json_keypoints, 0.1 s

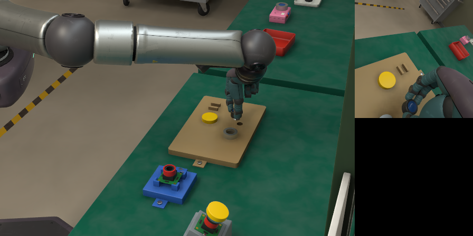R 639 -108 859, 0 0 -100, -4 100 0, 18, tips 15 29 124, 24 62 125, 6 63 125, -10 40 59, -21 40 54. Camera 471 -1248 1577, 2 84 -54, 100 -5 -3
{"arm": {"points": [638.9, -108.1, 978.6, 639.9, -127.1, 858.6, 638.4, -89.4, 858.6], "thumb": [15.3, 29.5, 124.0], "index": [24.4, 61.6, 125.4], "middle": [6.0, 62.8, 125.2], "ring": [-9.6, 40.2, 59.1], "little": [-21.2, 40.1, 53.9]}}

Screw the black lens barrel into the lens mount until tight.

{"arm": {"points": [604.8, -150.5, 992.8, 607.6, -161.9, 872.8, 602.4, -139.2, 872.8], "thumb": [16.3, 40.5, 121.0], "index": [22.5, 55.6, 123.4], "middle": [5.9, 57.9, 123.9], "ring": [-9.6, 41.2, 56.8], "little": [-21.1, 41.0, 52.4]}}
